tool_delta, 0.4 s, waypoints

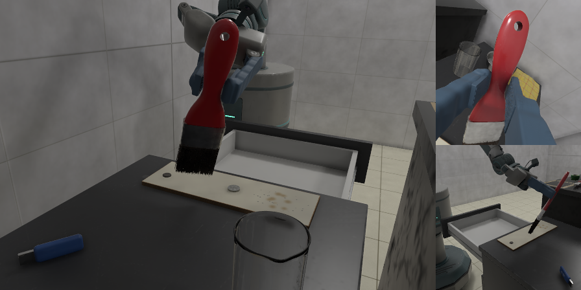R -17 83 440, -26 37 -89, -95 -26 17, 27. Camera 293, 1 36 93, 100 -3 0

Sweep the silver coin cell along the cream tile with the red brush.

R492491453476523528485
